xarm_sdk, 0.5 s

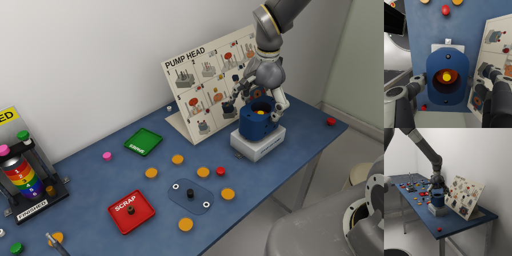R 545 -86 152, 0 0 -100, 96 29 0, 78, tips 0 -54 176, 30 94 176, 0 47 178, -30 95 176. Base. Camera -13 329 703, 70 -23 -68, -37 -92 -7
arm.set_servo_cartesian([544.9, -85.6, 152.2, 179.8, -0.2, 106.9])
arm.set_gripper_position(437)
arm.move_thumb(0.0, -54.3, 176.1)
arm.move_index(30.3, 94.5, 176.5)
arm.move_middle(0.0, 47.3, 177.9)
arm.move_ring(-30.3, 94.9, 175.8)
base.move(0.0, 0.0, 0.0)

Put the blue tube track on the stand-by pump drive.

arm.set_servo_cartesian([544.3, -85.0, 136.2, 179.6, -0.1, 107.0])
arm.set_gripper_position(453)
arm.move_thumb(0.0, -55.5, 176.1)
arm.move_index(30.3, 94.4, 176.5)
arm.move_middle(0.0, 49.3, 178.1)
arm.move_ring(-30.3, 95.8, 176.1)
base.move(-0.2, 0.0, 0.0)
